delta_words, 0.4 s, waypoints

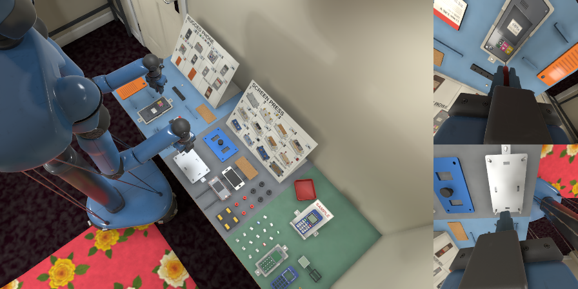R -140 1271 530, 0 100 -1, -68 0 -73, 0. L -298 1309 883, 0 100 0, -91 0 42, 14. Base. Camera 1407, 0 92 40, 100 0 0

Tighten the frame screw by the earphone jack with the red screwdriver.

R away 1 open 1 L right 1 up 5 away 1 ccw 24 close 13 B500500500
